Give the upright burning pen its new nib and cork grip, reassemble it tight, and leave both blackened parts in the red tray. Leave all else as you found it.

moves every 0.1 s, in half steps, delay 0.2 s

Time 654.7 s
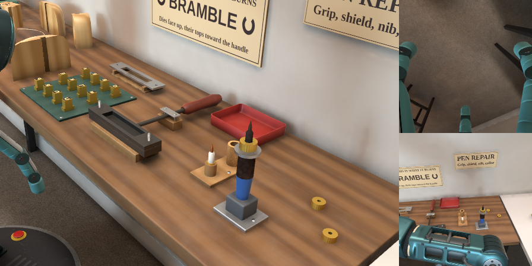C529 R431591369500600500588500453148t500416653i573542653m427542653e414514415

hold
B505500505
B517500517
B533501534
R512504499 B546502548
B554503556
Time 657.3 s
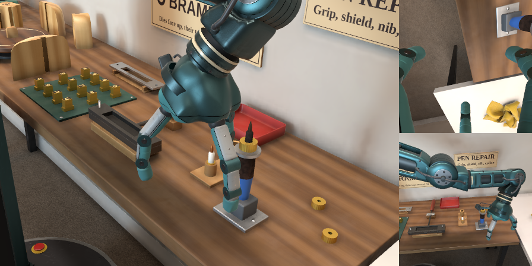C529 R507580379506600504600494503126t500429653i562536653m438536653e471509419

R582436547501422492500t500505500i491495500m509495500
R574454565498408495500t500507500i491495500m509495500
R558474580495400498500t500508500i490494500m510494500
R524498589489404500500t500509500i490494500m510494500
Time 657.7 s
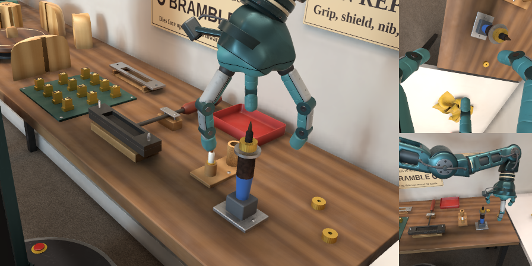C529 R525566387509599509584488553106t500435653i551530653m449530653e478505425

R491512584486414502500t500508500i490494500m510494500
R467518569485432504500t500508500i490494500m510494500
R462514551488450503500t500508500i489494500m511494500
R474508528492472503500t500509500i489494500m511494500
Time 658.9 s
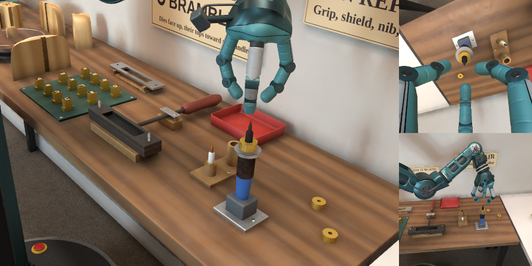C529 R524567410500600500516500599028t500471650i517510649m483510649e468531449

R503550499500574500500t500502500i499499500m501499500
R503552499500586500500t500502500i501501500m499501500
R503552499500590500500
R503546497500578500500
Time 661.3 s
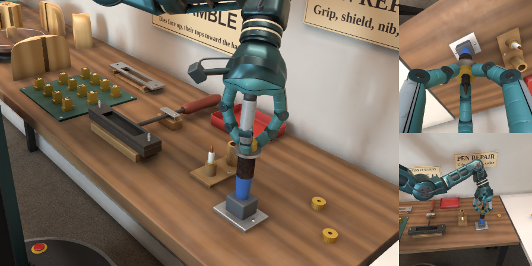C529 R525586409500600500515500599022t500482652i516509651m483510652e467533449

R499498502501394498500
R497498501501394498500
R499498502501412498500
R499498502501452498500
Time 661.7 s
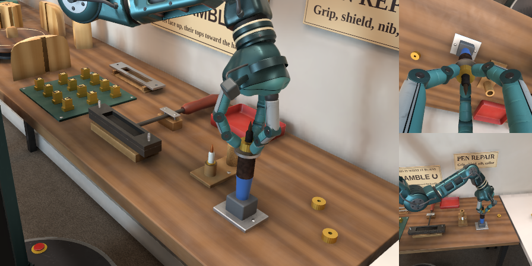C529 R525586409500600500441500581022t500482652i516509651m483510651e456541450

hold
R497498501500498500500t500521488i475486484m526485483
Ri476486484m525485483
Rt500523486i473484481m528483480
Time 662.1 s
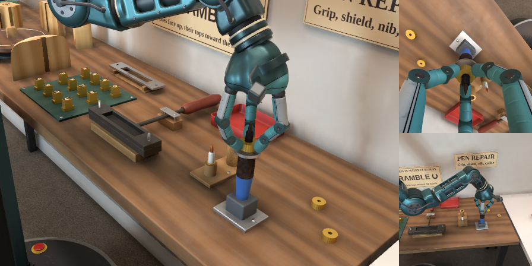C529 R525586409501600500419501559022t500482652i516509651m483510652e453542449

Rt500513493i484491491m517490491
R497498501502502501500t500501500i498499500m502499500
R497498501502508501500t500499500i501500500m499500500
R499498502500520500500t500499500i501501500m499501500
R499500502500542500500t500499499i502501499m499501499
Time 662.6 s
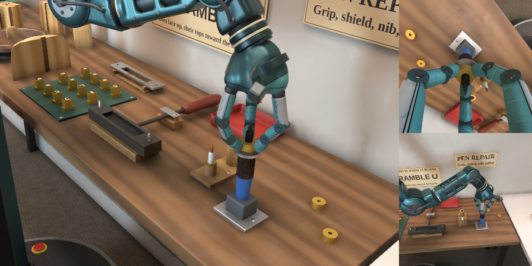C529 R525586409500600500419500559023t500480652i517510652m482510652e453542449

R499500502500572500500t500499499m498501499
R500500500500596500500t500498500i502501500
R500500500500606500500t500499500
R502500501500608500500t500499500
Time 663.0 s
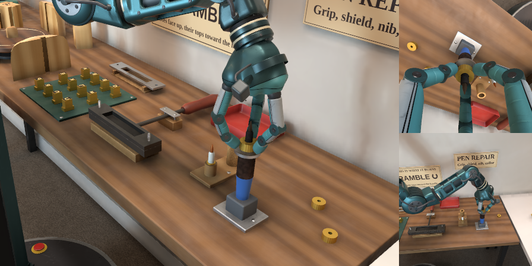C529 R525586409500600501441500581028t500477652i519511651m480511652e455541450

R502498501499608502500t500499500m499500501
R503498499499608502500i501501500
R503500499500606500500i501501501
R501500498500606500500t500499500
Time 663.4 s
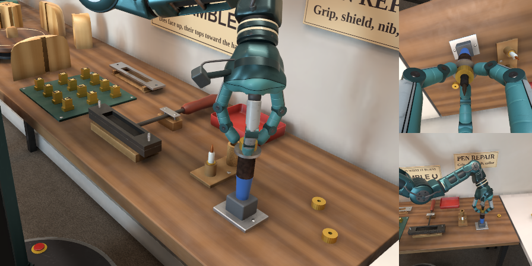C529 R525586410501600500515500599031t500476652i520512652m479512652e465534450

R501498498500606500500
R498498499500586500500i501500500
R498498499502546501500
R498500499502514501500
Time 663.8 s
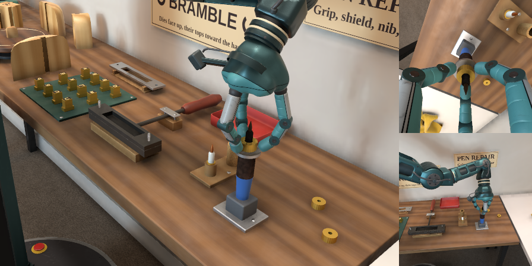C529 R525586409501600500580499560033t500475652i521512653m478512652e477520444

hold
hold
Rt500504500i496498500m504498500
R502502501500498500500
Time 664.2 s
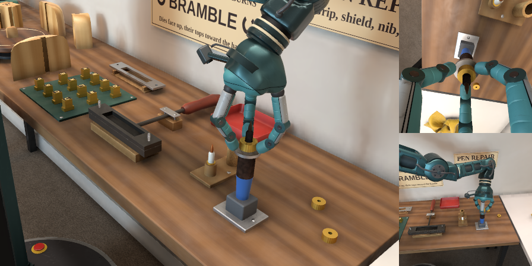C529 R525586409500600500591500542034t500475652i522513652m478512652e481514441

Rt500504500i496498500m504498500
R502500501500496500500t500504500i496498500m502499500
R500500500500488500500t500504500i499500500m500500499
R499500502500474500500t500504498i494497497m506496497
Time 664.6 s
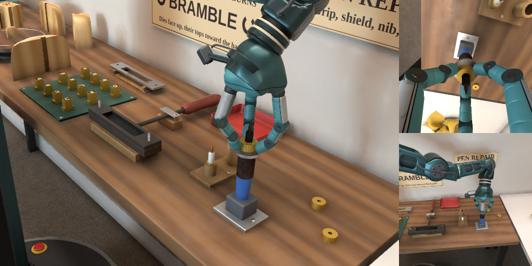C529 R525586409500600500590499543027t500479652i519511653m481511653e481514441

R500500500500442500500t500513493i481489489m519489489
R502500501500410500500t500523487i470483479m530482480
R500500500498394499500t500526485i468481476m533481476
R499498502498392499500m531482477
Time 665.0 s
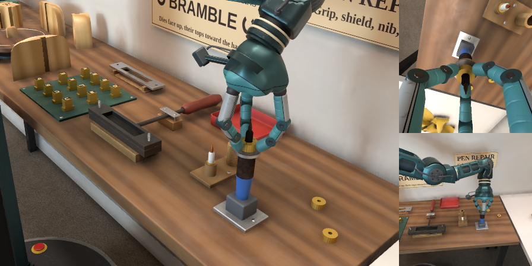C529 R525586409500600501579499562024t500480652i518510652m482510652e478520444

R499498502500392500500m531482478
R499498502500392500500i469482477
R497498501501392498500
R497498501501392498500
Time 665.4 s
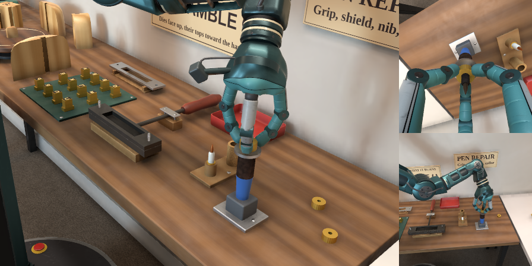C529 R525586409500600500513500599022t500481651i516510651m484510651e466534449

R497498501500392500500
R499498502500400500500
R500498500501436498500
hold
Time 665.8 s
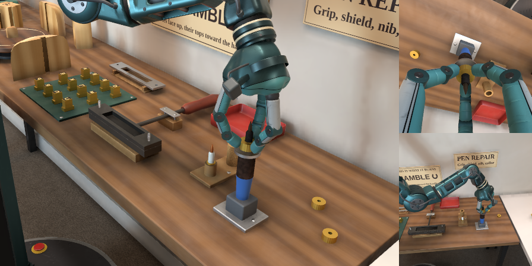C529 R525586409499600500439500579022t500481651i516509651m483510651e455541450

R497498501501496498500
hold
hold
Rt500519490i476486485m524486485
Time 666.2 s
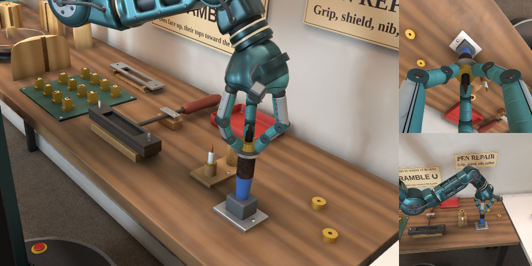C529 R525586409500600500419500559022t500481651i516509651m483510651e453542449

R499498502500504500500t500507497i491495496m509495496
R499498502500514500500t500499500i501500500m499500500
R499498502500530500500t500499500
R499500502501560503500t500499500i501501500m499501500
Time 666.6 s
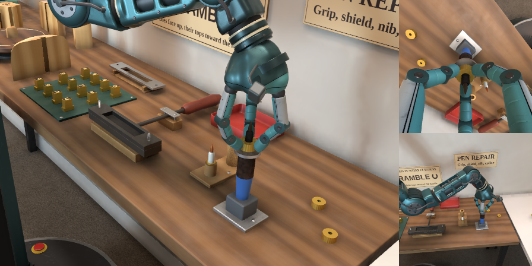C529 R525586409501600500420500559022t500481651i517510652m483510652e453542449

R500500500501590503500t500499500i501501500m499501500
R500500500500604500500t500499499i502501499
R500500500498606499500m499501499
R502500501500608500500
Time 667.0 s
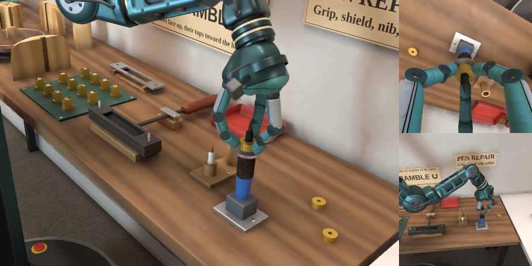C529 R525586410500600501450499587028t500477652i519511652m481511652e457540450

R503498499499608502500
R503498499499606502500
R501500498500606500500i501500501m499500501
R501500498500604500500t500499501
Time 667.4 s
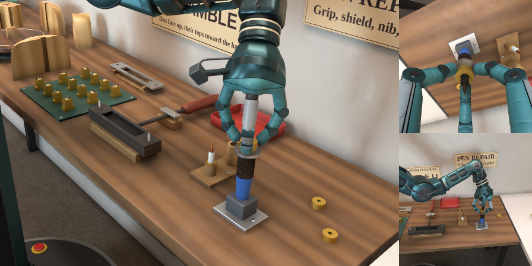C529 R525586410500600501526499597030t500477651i520512651m480512651e467532449

R500498500500598500500m499501501
R498498499499564502500t500498501i501500500
R498500499499526502500
hold
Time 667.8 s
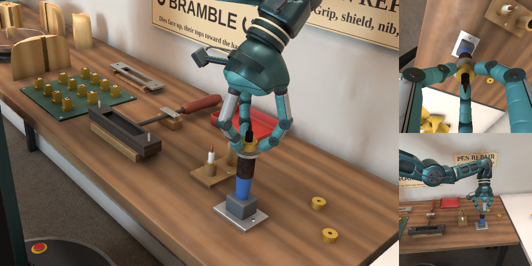C529 R525586410501600500585499553032t500476652i521512652m479512652e479518443

hold
Rt500502500i499500500m502499500
Rt500505500i497498500m504498500
hold
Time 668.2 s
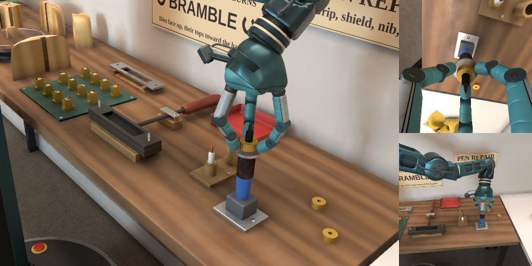C529 R525586410500600500591500543033t500475652i521512652m479512652e481514441

R500500500503496499500t500505500m504498500
R500500500503488499500t500499500i497498501m499500500
R500500500500474500500
R499500502498440499500t500506497i494497497m508496496
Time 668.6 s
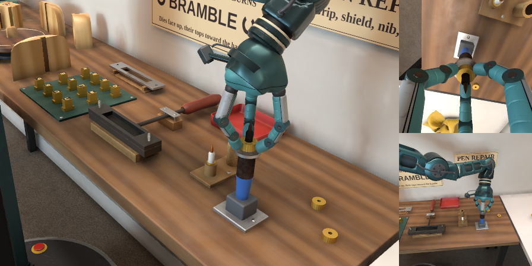C529 R525586409500600500590500544027t500479653i519511652m481511653e481514441

R499502502500410500500t500512495i488493493m515491493
R500500500500396500500t500514495i487492492m516491493
R500500500498392499500t500513495i486492493m516491492
R497500501499392497500t500514493i484491491m517490490
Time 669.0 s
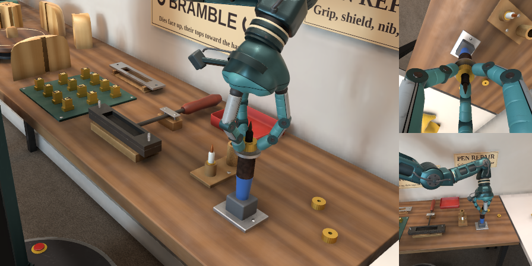C529 R525586410500600501566499575024t500480652i517510652m482510652e475524446

R497500501500392500500t500515493i483490490m518489489
R499500502500392500500
R499500502500392500500i484491491
R497500501501392498500
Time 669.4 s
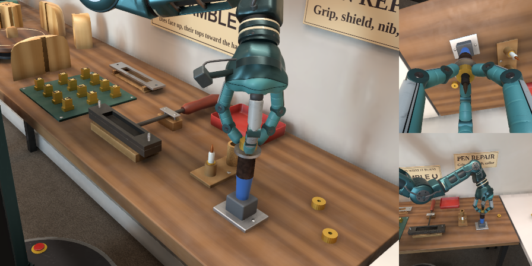C529 R525586409500600501493499600023t500480652i517510651m483510652e462536450

R498498499501400498500
R500498500499436497500
hold
Rt500513494i487492493m516491492
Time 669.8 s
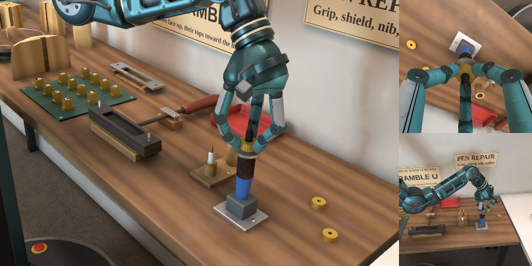C529 R525586410500600500426500567023t500480652i517510651m483510652e454542449

R500500500502500501500t500510496i490494495m513493494
hold
hold
Rt500508497i492495496m510495495
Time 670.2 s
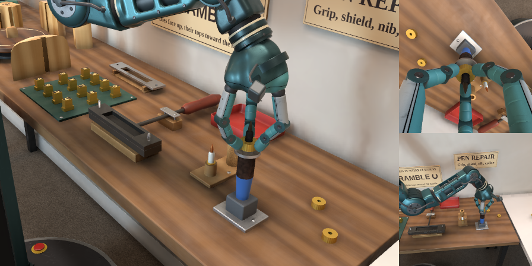C529 R525586409501600500419501559023t500480652i517510652m483510652e453542449

R498498499500504500500t500503499i497498499m504498499
R498498499500514500500t500499500i501500500m499500500
R499500502500530500500i501501500
R499500502501560503500t500498500i502501500m499501500
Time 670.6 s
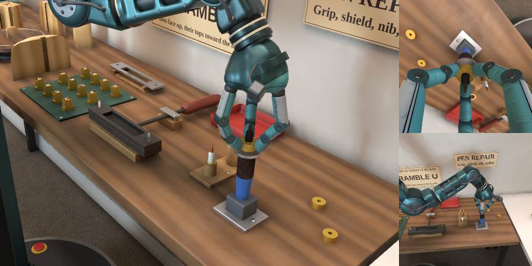C529 R525586409501600500420500560024t500480653i518510652m482510652e453542449

R499500502501590503500i502501500m498501500
R500500500499604502500t500498499i502501500
R502500501498606499500m498501499
R503500499498608499500m499500499
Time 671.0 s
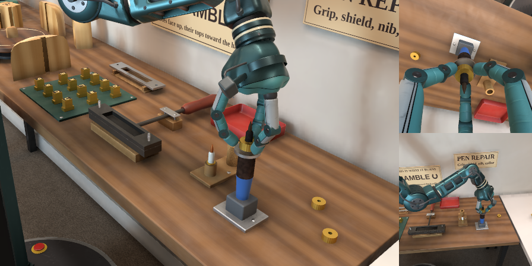C529 R525586410500600501459499591029t500477653i520511652m480511653e456540450

R503500499500608500500m499501500
R503498499500608500500
R500498500499606502500i501501500
R501500498501606503500
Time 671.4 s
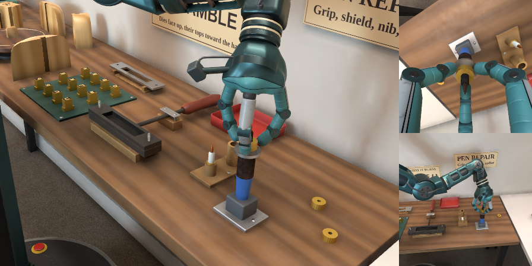C529 R525586410501600500536499593032t500475652i521512652m479512652e467533449

R501500498502600501500
R498498499500562500500
R496498500499524502500
R497500501
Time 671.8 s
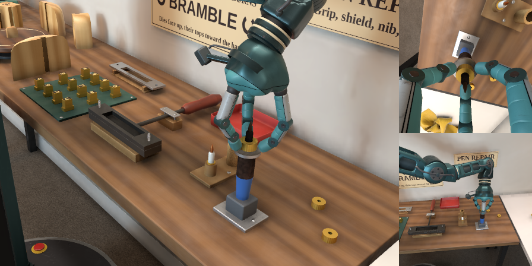C529 R525586409500600500589499546033t500475652i522513652m479512652e479517442

hold
hold
hold
hold
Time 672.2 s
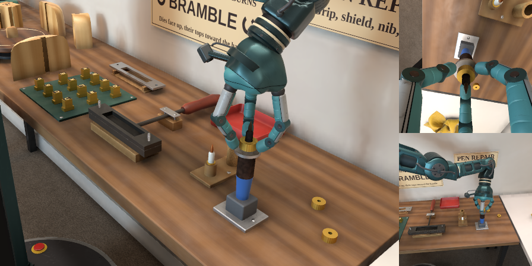C529 R525586410500600500591500542033t500475652i522513652m479512652e481514441

hold
R503502499501500498500
hold
hold
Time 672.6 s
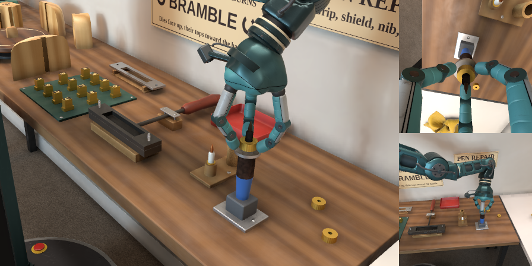C529 R525586409500600500591500542033t500475652i522513652m479512652e481514441

hold
Rt500504500i496498500m504498500
R499500502499498502500
Rm504498500
R500498500500496500500t500504500i496498500m504498500
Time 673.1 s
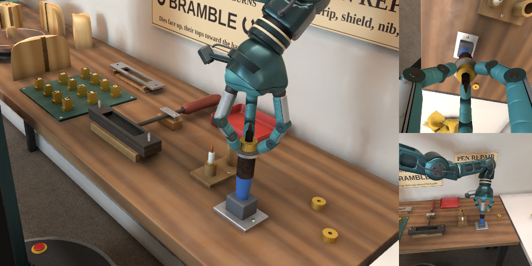C529 R525586409500600500591499542030t500477652i521512652m480512652e481513441

R500498500500488500500t500499500i496498500m500500499
R500500500500474500500t500502499i497498498m504498498
R500500500500442500500t500507497i490494495m511494495
R500500500501410498500t500513494i484491491m517490491
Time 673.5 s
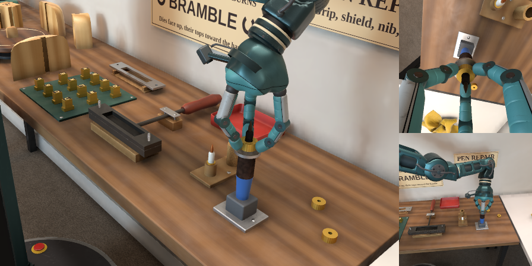C529 R525586410500600500587500549026t500478652i518510653m481511653e481514441

R498500499499396497500t500511496i488493494m513493494
R497500501498392499500i487492493
R498500499500392500500t500512495i485491492m514492493
R498500499500392500500t500513494i483490491m516490491
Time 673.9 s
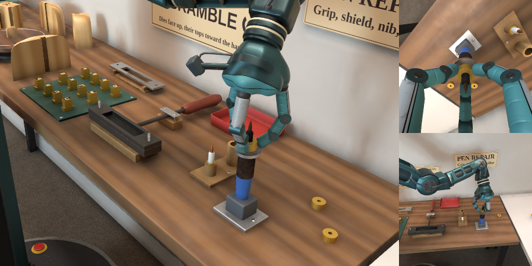C529 R525586410501600501541499591023t500480652i517510652m483510652e472528447

R498500499500392500500t500514493i483490490m517490490
R498500499500392500500
R498500499501392498500i483490490
R500498500501400498500
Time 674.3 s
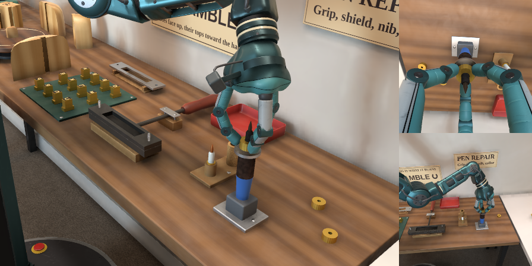C529 R525586410499600500465500593023t500480652i517510652m483510652e460538450

R500498500501436498500
R501500498501474498500
hold
hold
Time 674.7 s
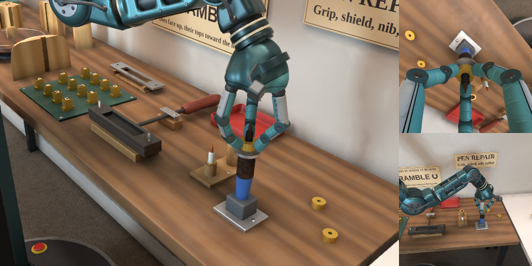C529 R525586410500600500419500559023t500480652i517510652m483510652e453542449

R500498500500502500500t500510495i487492493m513492493
R500498500500504500500t500504499i496497498m505497498
R500498500500514500500t500499500i501500500m499500500
R500498500500530500500t500499500m499501500
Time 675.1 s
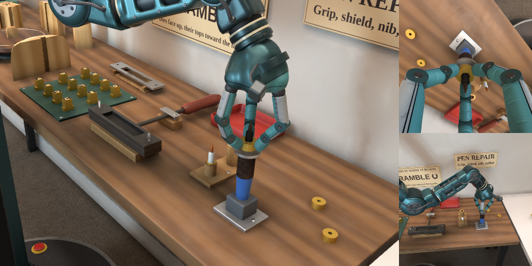C529 R525586410500600500419500559023t500480652i517510652m483510652e453542449

R500500500502562501500t500498500i501501500m499501500
R500502500502590501500t500498500i502501500m499501500
R500502500499604502500
R502500501499608502500t500499499m499500499
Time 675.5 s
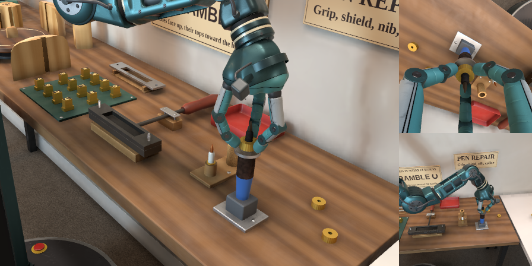C529 R525586409500600501442499582028t500477652i519511652m481511652e455541450

R502498501500608500500t500500499
R501498498498606499500m499501500
R501500498499606502500t500500501i501500500
R502500501500606500500t500499501i501501500
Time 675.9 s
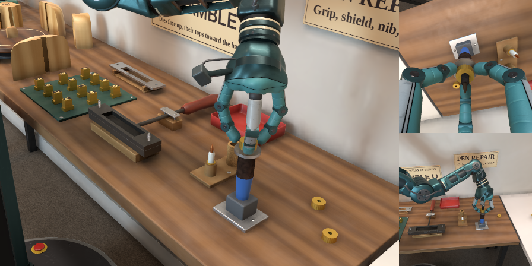C529 R525586410500600501517499599030t500477651i520512652m480512652e464535450

R503498499500604500500m499501500
R500500500500598500500t500499500
R498498499499566502500t500499500
hold
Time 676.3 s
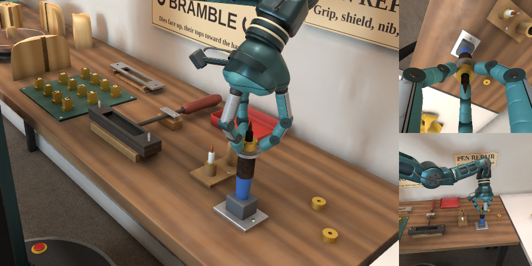C529 R525586409501600500580499560032t500476652i521512652m479512652e476522445

Ri501500500
hold
hold
hold
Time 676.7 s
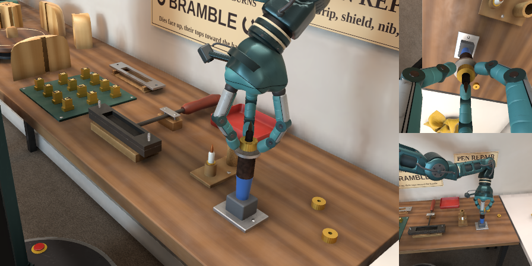C529 R525586409500600500591500542033t500475652i521512652m478512652e481514441

Rt500504500i496498500m504498500
hold
Rt500504500
R500500500500496500500t500504500i496498500m504498500
R500500500500488500500t500504500i501500500m499500500
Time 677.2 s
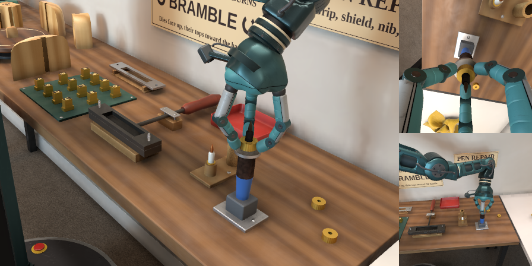C529 R525586409500600500590500543028t500478652i520511652m481511652e481514441

R500502500500474500500t500502499i496498498m504498498
R502502501501440498500t500508496i489493494m511494494
R502500501501410498500t500513493i481489490m518489490
R500500500500396500500t500514493i481489490m518490490
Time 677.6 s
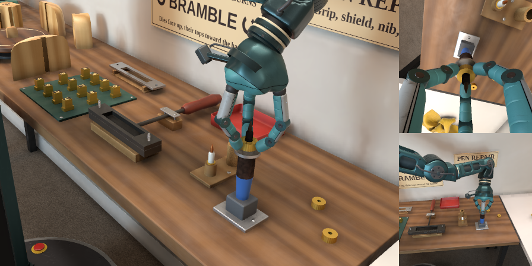C529 R525586409500600500586500551026t500480653i519511652m481511652e480516442

R500500500500392500500
R500500500500392500500m517490491
R500500500498392499500
R499498502498392499500
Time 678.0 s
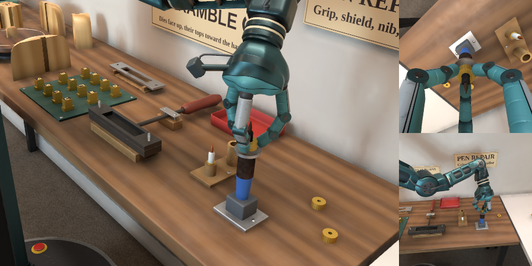C529 R525586409500600501532499595023t500481652i517510652m483510651e469531448

R499498502501394498500
R500500500501394498500
R500500500500400500500
R500498500498436499500
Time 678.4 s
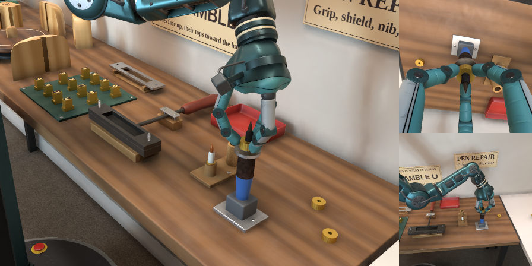C529 R525586409500600501455499589023t500480652i517510652m483510651e457540450

R500500500501476498500
R500500500
R500498500500500500500
Rt500510495i487492493m513493493
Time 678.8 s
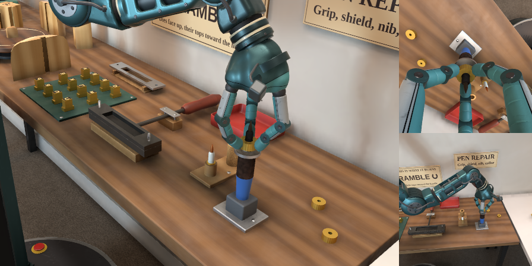C529 R525586409500600500419500559023t500481651i517510652m483510651e453542449

Rt500503499i495497498m505497498
R500500500500504500500t500499500i501500500m499500500
R500498500500514500500t500499500
R500500500500530500500t500498500i501501500m499501500
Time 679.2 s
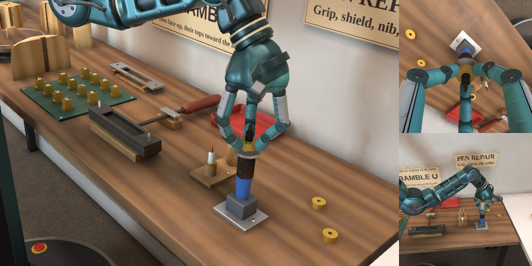C529 R525586409500600500419500559023t500480652i518510652m483510652e453542449

R500500500500560500500t500498500i502501500m499501500
R499502502501590503500
R500500500499604502500
R500500500500608500500
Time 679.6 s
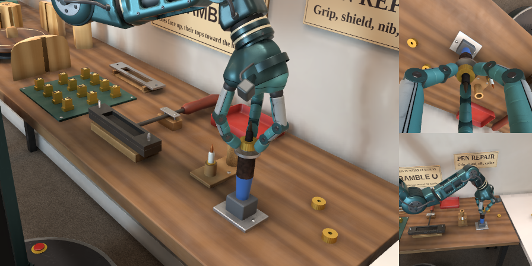C529 R525586409500600500435500576028t500478652i519511652m481511652e455541450

R502500501500608500500t500499500m499501500
R503498499499606502500i501500500
R503498499499606502500t500499500
R501500498500606500500t500499500m499501500
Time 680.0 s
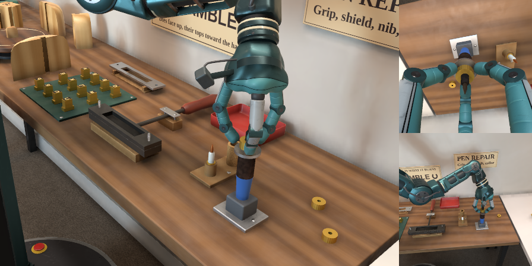C529 R525586410500600501507499600030t500477652i521512652m480512652e464535450

R500500500500606500500
R500498500500598500500i501500500
R498498499499564502500t500499500
R498500499499526502500
